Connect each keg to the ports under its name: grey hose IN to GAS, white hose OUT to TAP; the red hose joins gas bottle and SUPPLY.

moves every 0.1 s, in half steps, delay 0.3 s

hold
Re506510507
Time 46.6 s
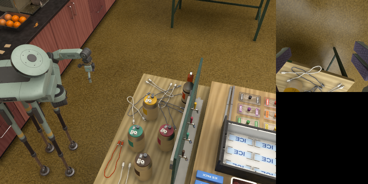C548 R392890641500600500495500600120e312862667

Re516524515
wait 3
B503500500
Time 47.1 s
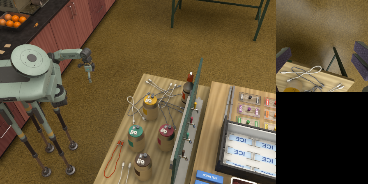C548 R392890641500600500495500600120e314865669

B512500500
B525500500
B539499500
B550499500
B558499500
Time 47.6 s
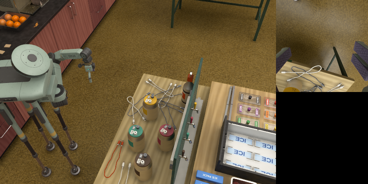C548 R395890641500600500495500600120e319865669

B560499500
B559499500
B556499500
B547499500
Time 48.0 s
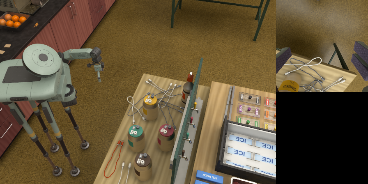C548 R417890642500600500495500600120e342865670

B536500500
B524500500
B510500500
hold
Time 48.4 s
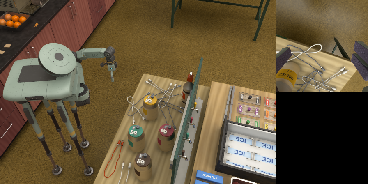C548 R441890642500600500495500600120e364865671

hold
hold
hold
hold
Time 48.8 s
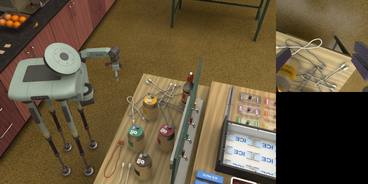C548 R444890642500600500495500600120e366865671

hold
R516502485499512504460
R536506469498526506460
R555508452496536509460
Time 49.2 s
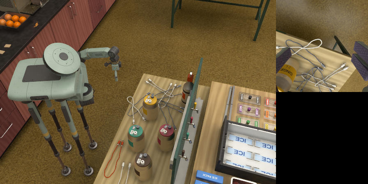C548 R444890643500600500495500600120e366865671

R568508440498542512460e609482501
R580508432499542513460e624476490
R581508428500538511460e627480480
R584508425500536511461e631482471
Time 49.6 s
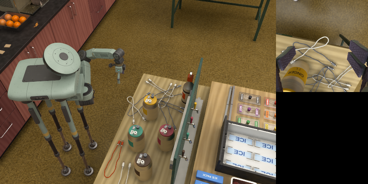C548 R456892633492600499521503598098e385862672

R586508426500530511500e627484459
R587506424500522511500e623486446
R589506423503516510500e619488436
R589504423503506510500e611490427
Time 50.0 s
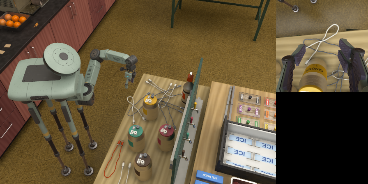C548 R474893617483599502545506589062e413858666

R588504422502496507500
R589502423502484505500
R586502426502470505500
R582500431503458503500
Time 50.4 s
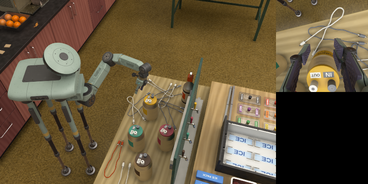C548 R493894600475597504550509586050e439856650

R574500441502450501500
R562500449500442500500
R555500457501438498500
R548500463501436498500e515494467
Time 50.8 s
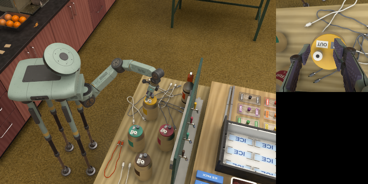C548 R511894585470595499524509597050e455857632

R542500469503438497500
R538498474503436497500
R535500475501436496500
R531500480501438496500
